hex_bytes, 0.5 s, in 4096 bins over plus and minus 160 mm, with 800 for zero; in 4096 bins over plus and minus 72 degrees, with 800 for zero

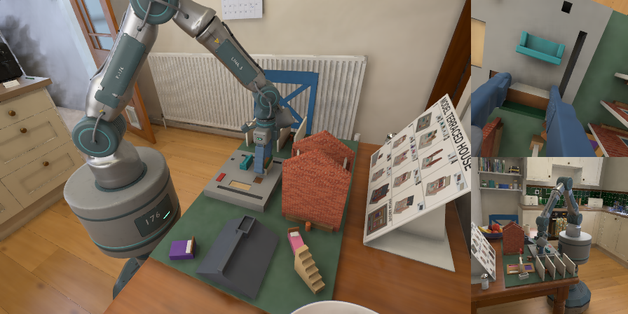R 63 533 724, -1 100 0, 43 1 90, 65. Base. Camera 1341, -5 57 82, 100 9 0

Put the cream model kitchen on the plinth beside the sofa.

7FB80080380080180E1D8800800800
